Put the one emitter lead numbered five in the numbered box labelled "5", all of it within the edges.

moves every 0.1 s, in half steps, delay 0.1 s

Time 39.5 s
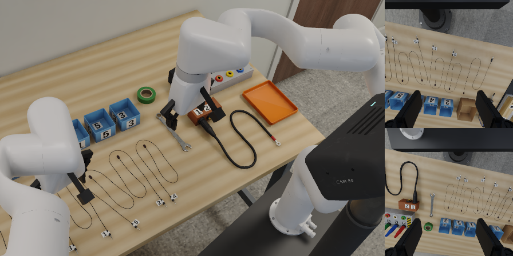C551 R524727443500600500429500429089e629673431 L455742394500600500429500429089e477675289

hold
R492506498 L498500499
R480514496500500500495 L496500495
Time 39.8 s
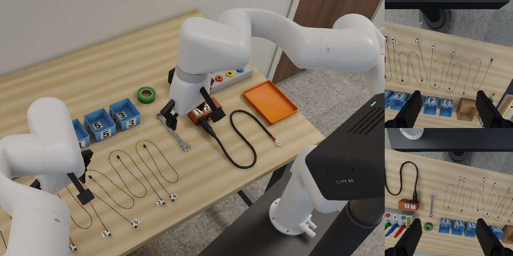C551 R524727443500600500429500429089e629673431 L455742394500600500429500429089e477675289

R456530489500498500500 L490500490
R429548484500496500494 L485500485
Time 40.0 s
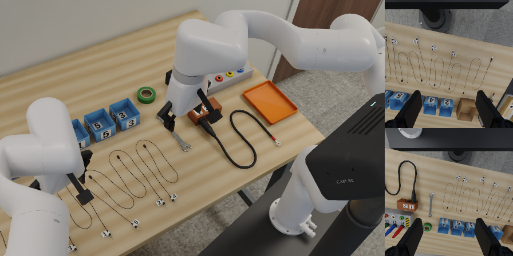C551 R521729442500600500429500429084e628673431 L455742393500600500429500429089e477675289

R411564479500496500500 L482500483
R406570476500496500496 L479500480
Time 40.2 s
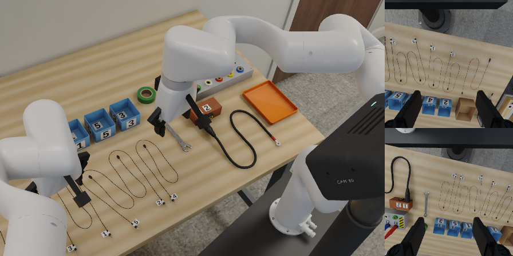C551 R514734440500600500430500428080e622672430 L454742392500600500429500429089e476675288

R408572477 L477500479
R408574477499496502496 L479502480
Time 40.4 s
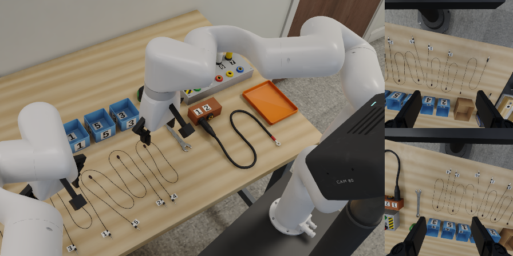C551 R505740438501600500431500427076e613671428 L452742390500600500429500429089e476676286

R413578480499496502500 L484500484
R415580481501496503500 L488500489
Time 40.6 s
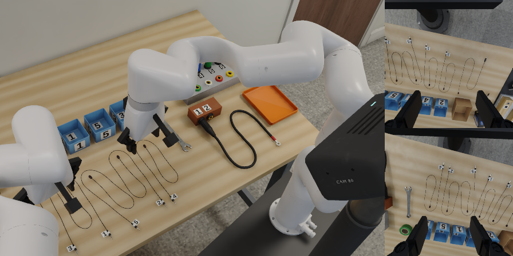C551 R497748436501600500432500427072e604671425 L450742388500600500429500429089e476676285

R419586481501496503500 L492500493
R424590481501496503500
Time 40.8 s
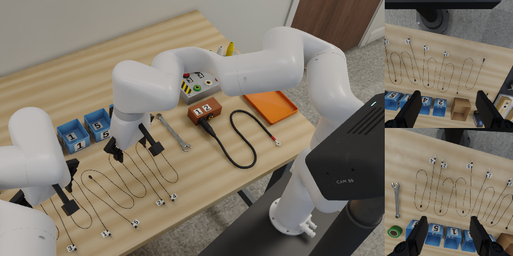C551 R488756434501600500433501426072e594673423 L448742387500600500429500429089e475677284

R431596485499496502500
R438602484499496502500
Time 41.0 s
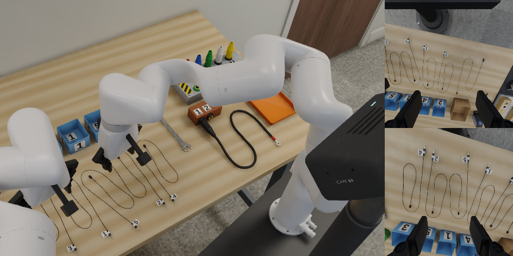C551 R480767432501600500434501425072e582677420 L448742387500600500429500429089e475677283

R452600488499496502500
R468588492501496503500e449530486
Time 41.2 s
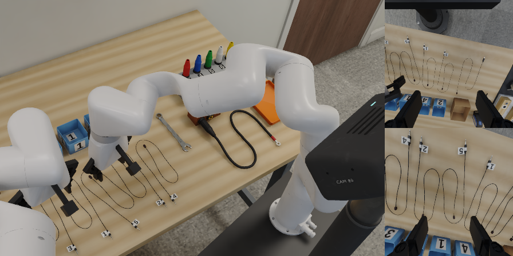C551 R475777430501600500436501424072e574681418 L448742387500600500429500429089e475677284

R483568498
R492548498
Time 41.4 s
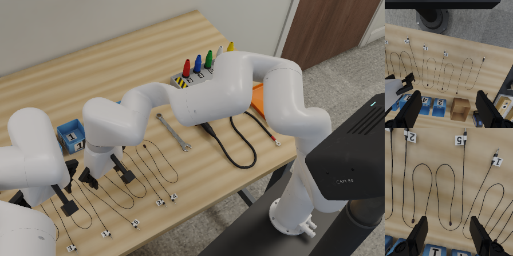C551 R473782430501600500436501423072e572682418 L448742387500600500429500429089e475677284

R496526500
R499512502499500502500
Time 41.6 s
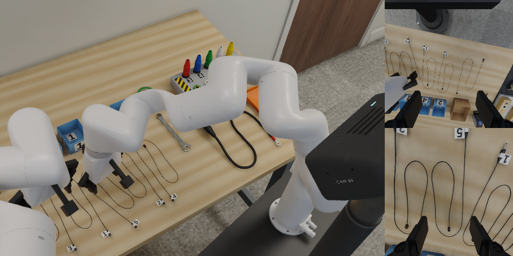C551 R472787430500600500436501423072e570684417 L448742387500600500429500429089e475677284

hold
hold
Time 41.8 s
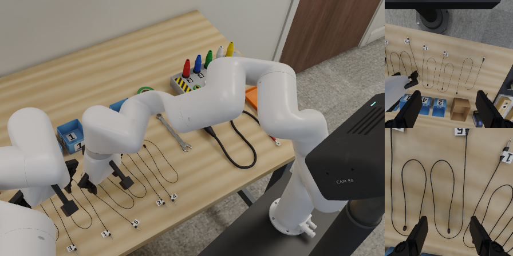C551 R472788430500600500436500423072e569684417 L448742387500600500429500429089e475677284

hold
hold
R500502500 L498500499
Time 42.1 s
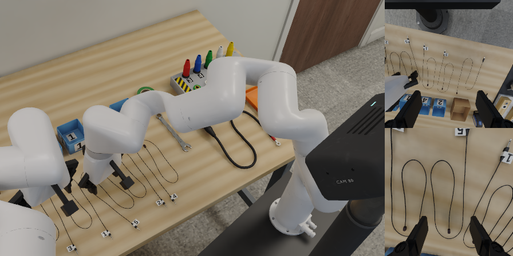C551 R472788430500600500436500423072e569684417 L448742387500600500429500429089e475677284

R497518501
R496534503
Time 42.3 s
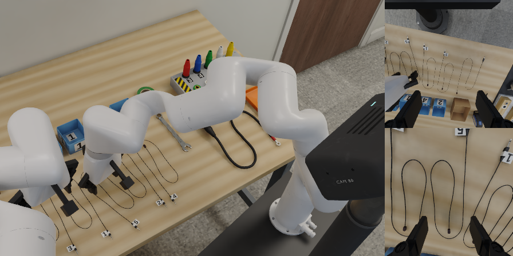C551 R472788430500600500436500423072e569684417 L448742387500600500429500429089e475677284

R499540502 L500500500
R499532502
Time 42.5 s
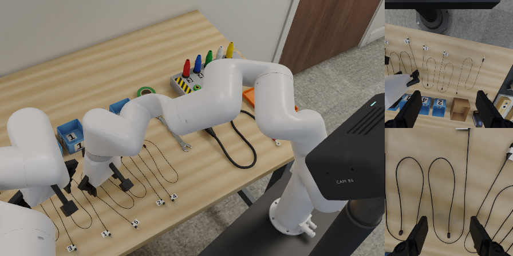C551 R472792430500600500436500423072e568685417 L448742387500600500429500429089e475677284

R498520499
R501516498
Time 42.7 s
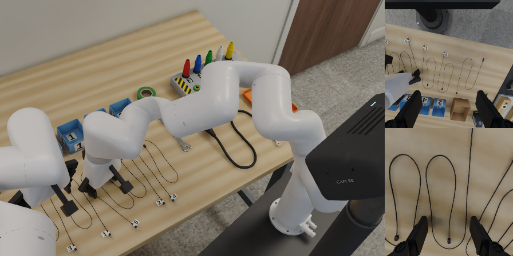C551 R472794430500600500436500423072e567686417 L448742387500600500429500429089e475677283

hold
R500504500
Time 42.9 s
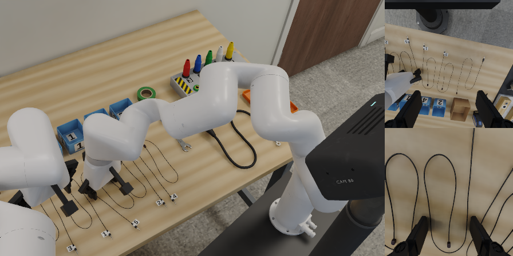C551 R472795430500600500436500423073e566687417 L448742387500600500429500429089e475677283

hold
R500504500500500500497
R500504500500500500496
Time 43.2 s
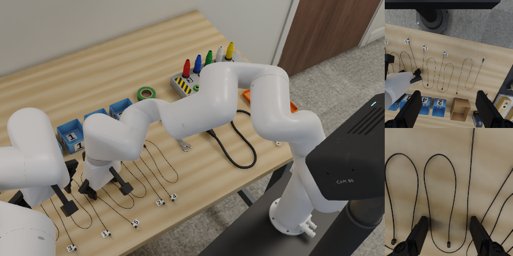C551 R472795430500600500436500423073e566687417 L448742387500600500429500429089e475677283

R500504500500500500490
R502506501500500500505
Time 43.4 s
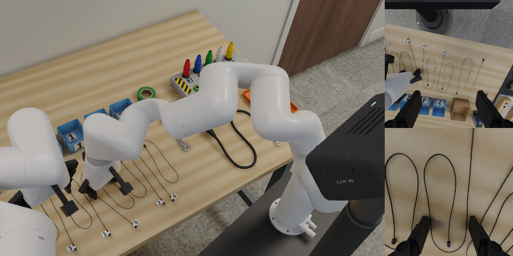C551 R472795430500600500436500423068e566687417 L448742387500600500429500429089e475677283

R503508499500500500507
hold
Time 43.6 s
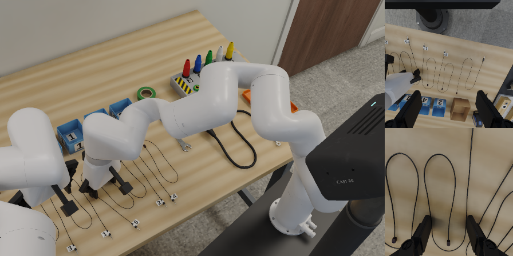C551 R472795430500600500436500423063e566686417 L448742387500600500429500429089e475677283

hold
hold
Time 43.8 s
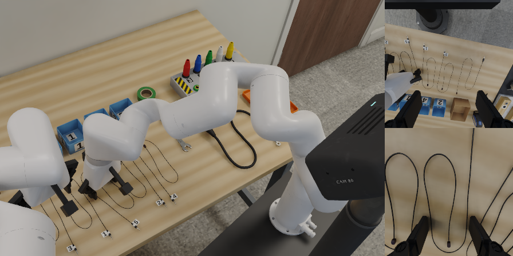C551 R472795430500600500436500423071e566687417 L448742387500600500429500429089e475677283

R500504500500500500490
R500504500500500500490
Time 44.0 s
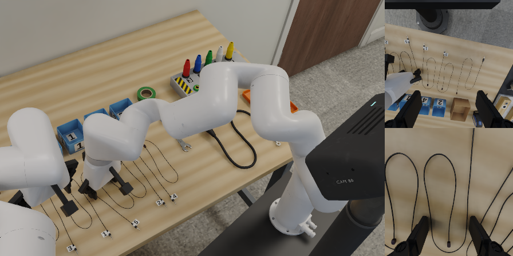C551 R472795430500600500436500423070e566686417 L448742387500600500429500429089e475677283

R500506500500500500460
R500508500500498500490
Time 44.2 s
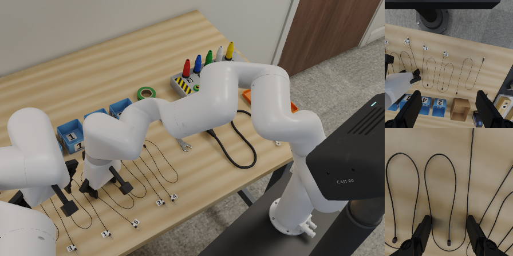C551 R472795430500600500436500423063e566686417 L448742387500600500429500429089e475677283

R500508500500500500460
R503512499500500500490
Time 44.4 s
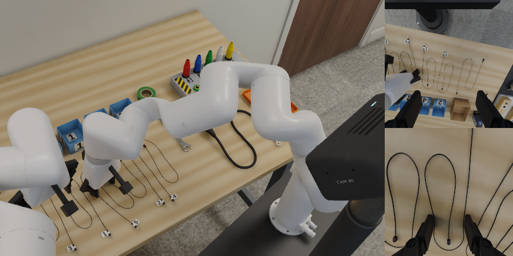C551 R471794430500600500436500423050e566686417 L448742387500600500429500429089e475677283

R502512501500500500490
R503516499500500500490
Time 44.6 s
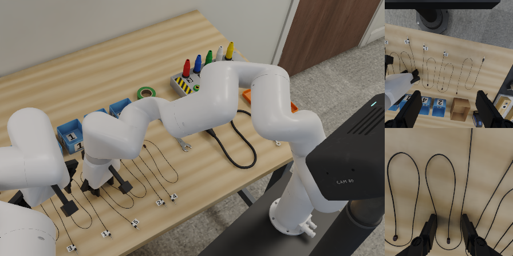C551 R471794430500600500436500423041e566686417 L448742387500600500429500429089e475677283

R503514499500500500490
R503516499500500500490
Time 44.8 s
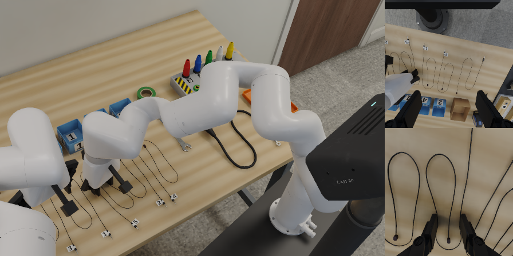C551 R471794430500600500436500423038e566686417 L448742387500600500429500429089e475677283

R504516497500500500490
R504516497500500500490
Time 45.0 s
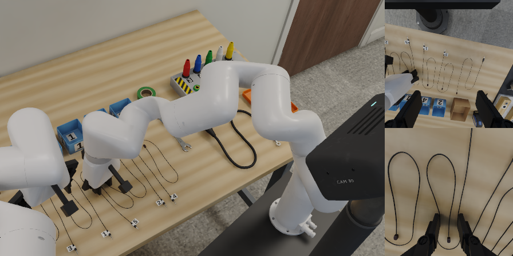C551 R471794430500600500436500423033e566686417 L448742387500600500429500429089e475677283

R504518497498498499490
R504518497498498499490
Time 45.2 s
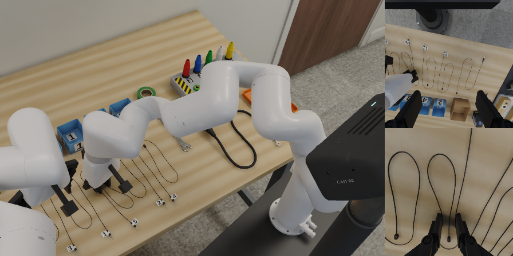C551 R471794431499600500436500423025e566686417 L448742387500600500429500429089e475677283

R503518495500498500491
R504518493500500500492
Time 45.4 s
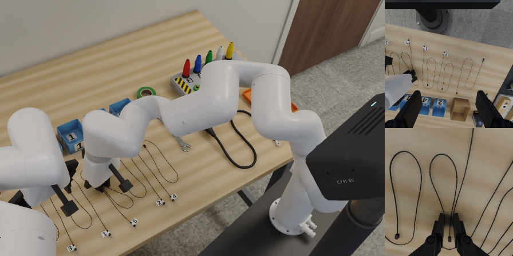C551 R471793431500600500436500423014e566686417 L448742387500600500429500429089e475677283

R502518492500500500494
R504518493498500499495
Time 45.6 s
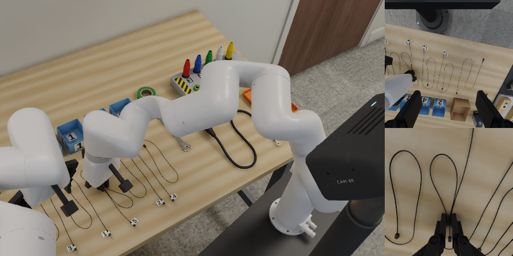C551 R471794431499600500436500423009e566686417 L448742387500600500429500429089e475677283

hold
hold
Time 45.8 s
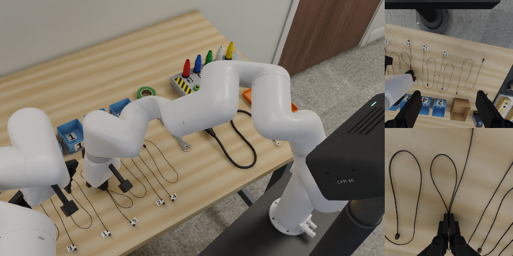C551 R471794431499600500436500423002e566686417 L448742387500600500429500429089e475677283

hold
hold
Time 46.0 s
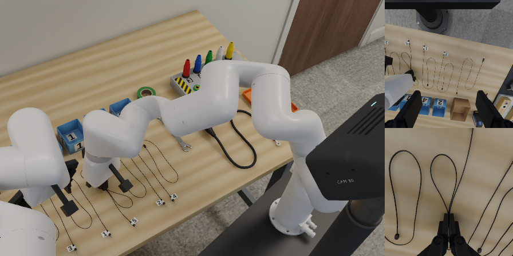C551 R471794431499600500436500423002e566686417 L448742387500600500429500429089e475677283

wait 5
R502498492
R502478492
R501460494
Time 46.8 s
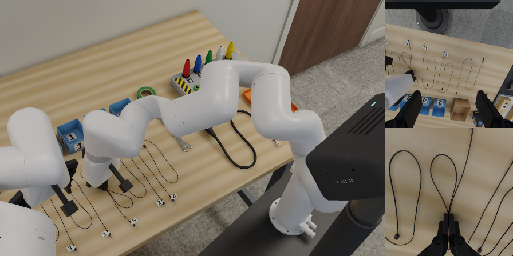C551 R472793431500600500436500423002e567686417 L448742387500600500429500429089e475677283

R497450501
R499468502
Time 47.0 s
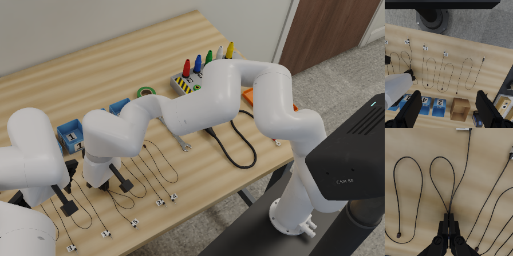C551 R472790430500600500437500423002e568685417 L448742387500600500429500429089e475677283

R503488499
hold
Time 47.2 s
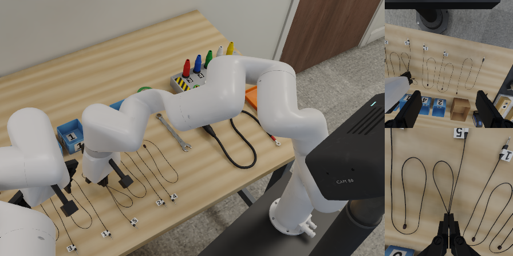C551 R472787430500600500436500423002e569684418 L448742387500600500429500429089e475677283

hold
hold
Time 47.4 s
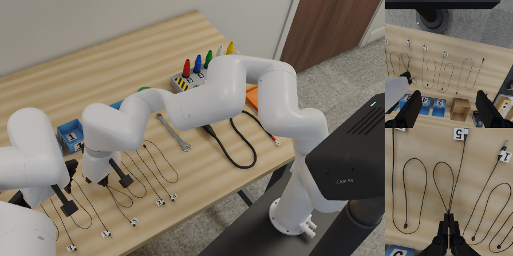C551 R472786430500600500436500423001e569684418 L448742387500600500429500429089e475677283

hold
hold
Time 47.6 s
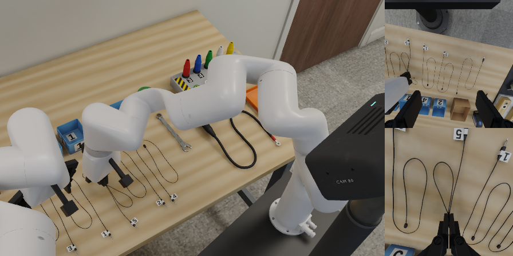C551 R472786430500600500436500423001e569684418 L448742387500600500429500429089e475677283

hold
R496470507e506496494
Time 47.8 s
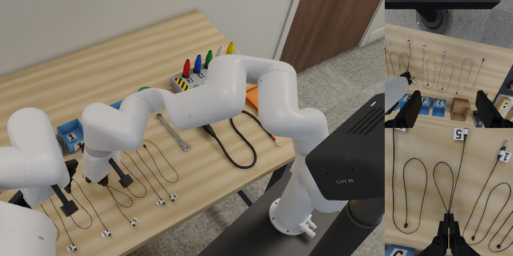C551 R472786430500600500436500423001e569684418 L448742387500600500429500429089e475677283

R495438513
R493400517
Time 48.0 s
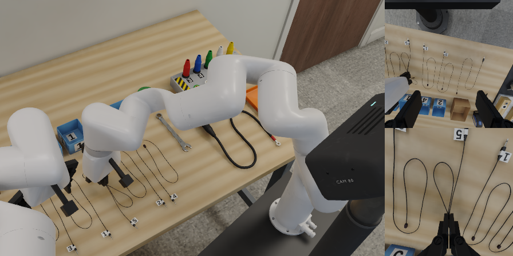C551 R472785430500600500436500423001e570684417 L448742387500600500429500429089e475677283

R502390517503500499500
R506390522503504499500
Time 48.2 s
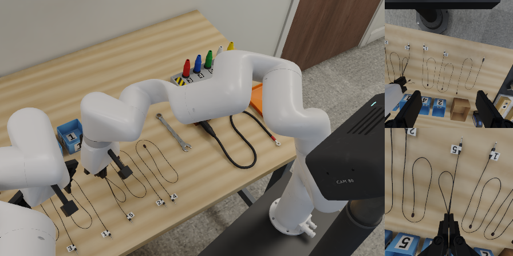C551 R471776432499600500436499423001e572682418 L448742387500600500429500429089e475677283

R504396530504506502500
R503408545505508503500
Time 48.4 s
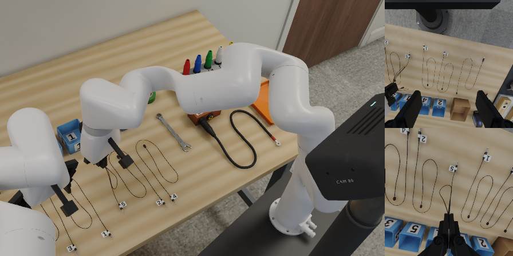C551 R471765434499600501436500423001e575680419 L448742387500600500429500429089e475677283

R500414555506510506500
R497420564508512507500
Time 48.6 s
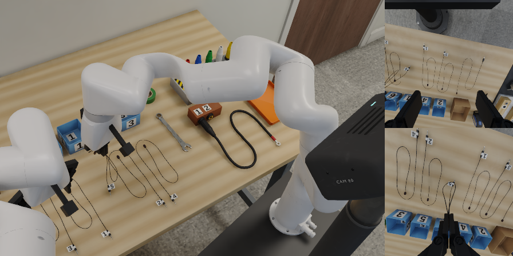C551 R472756438498600502434500425001e578679420 L448742387500600500429500429089e475677283

R496430575508514507500
R493442576510514508500
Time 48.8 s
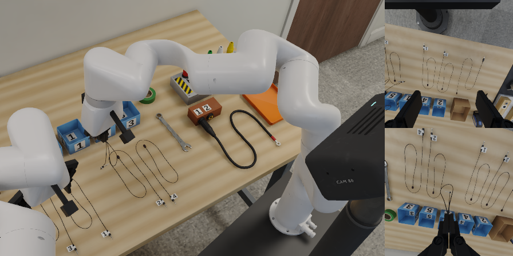C551 R472748444496600505431500428001e579678421 L448742387500600500429500429089e475677283

R490454577510514508500
R489468578510514508500
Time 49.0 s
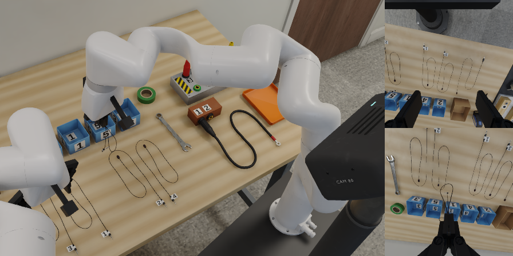C551 R471742451493599508428500431001e579678422 L448742387500600500429500429089e475677283

R486476576510514508500
R483484577510514508500
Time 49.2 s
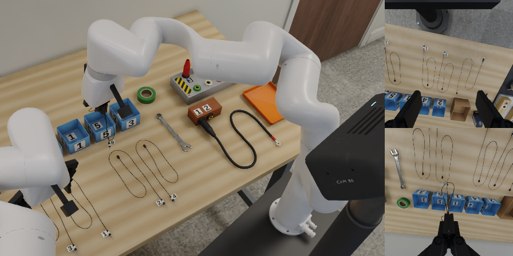C551 R470738459491599511425501434001e578679424 L448742387500600500429500429089e475677283

R479492580510514508500e472516505
R479498584508512507500
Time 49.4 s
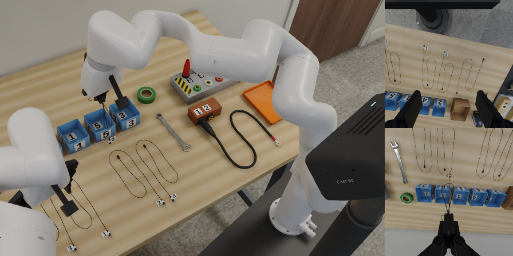C551 R468736466489598515422501438001e577679425 L448742387500600500429500429089e475677283

R477500576508510507500
R479502564506508506500
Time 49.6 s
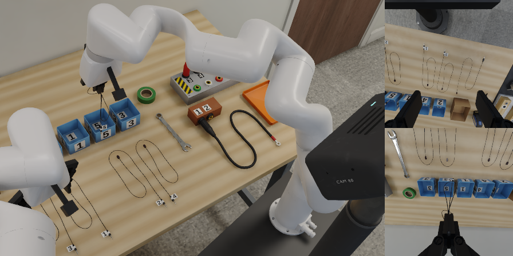C551 R466736474488598518419501442000e573681425 L448742387500600500429500429089e475677283

R484506550504506505500
R489504528
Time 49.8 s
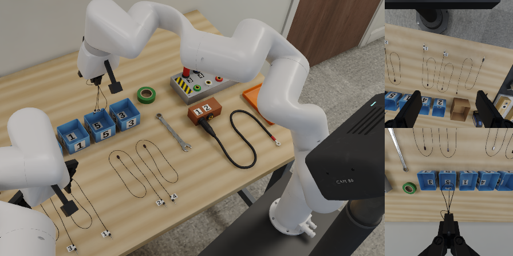C551 R463737482487597520417500445000e569684427 L448742387500600500429500429089e475677283

R496500511
R500500500502500501500
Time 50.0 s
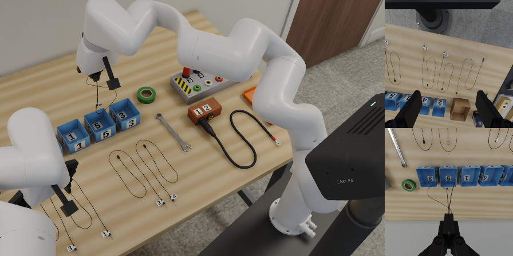C551 R462737484486597521416500445000e569684428 L448742387500600500429500429089e475677283

hold
hold
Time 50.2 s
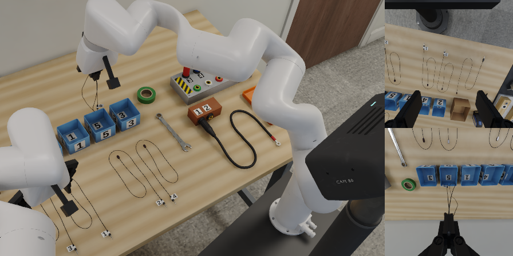C551 R462737484486597521416500445000e569684428 L448742387500600500429500429089e475677283

hold
hold
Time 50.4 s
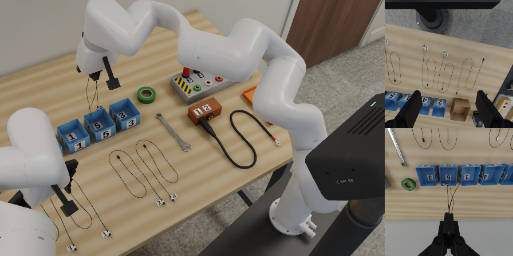C551 R462737484485597522416500445000e569684428 L448742387500600500429500429089e475677283

R500500500
hold
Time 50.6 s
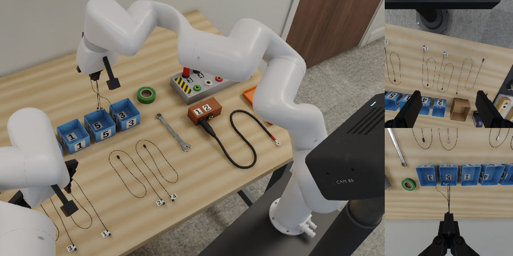C551 R462737484485597522416500445000e569684428 L448742387500600500429500429089e475677283

hold
hold
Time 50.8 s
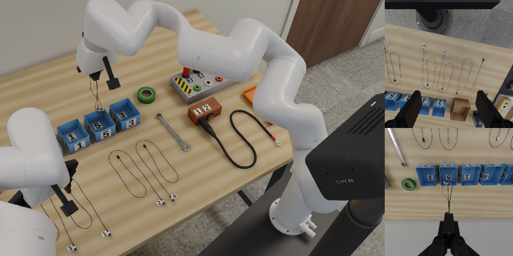C551 R462737484485597522416500445000e569684428 L448742387500600500429500429089e475677283

hold
hold
